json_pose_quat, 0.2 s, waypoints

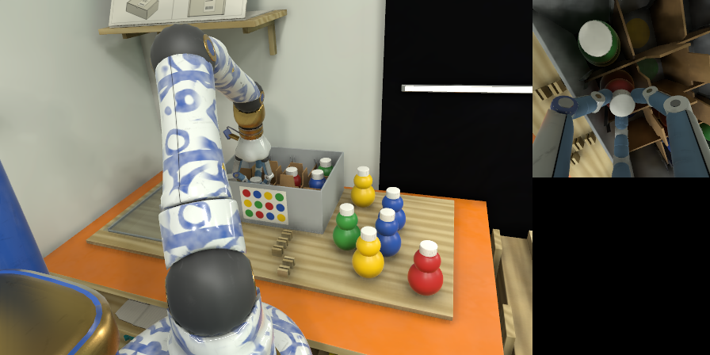R 598 201 124, 17 11 -98, 65 -76 3, 26, tips 0 -21 146, 20 11 146, -17 10 146. Base. Camera -252 -242 617, 80 39 -45, 39 -92 -9
{"arm": {"position": [0.598, 0.201, 0.124], "rotation": [0.022, -0.933, -0.344, -0.101], "gripper": 0.026, "thumb": [0.000, -0.021, 0.146], "index": [0.020, 0.011, 0.146], "middle": [-0.017, 0.010, 0.146]}, "base": [0.000, 0.000, 0.000]}

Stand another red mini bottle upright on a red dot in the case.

{"arm": {"position": [0.598, 0.202, 0.123], "gripper": 0.028, "thumb": [0.000, -0.022, 0.146], "index": [0.021, 0.011, 0.146], "middle": [-0.018, 0.011, 0.146]}}
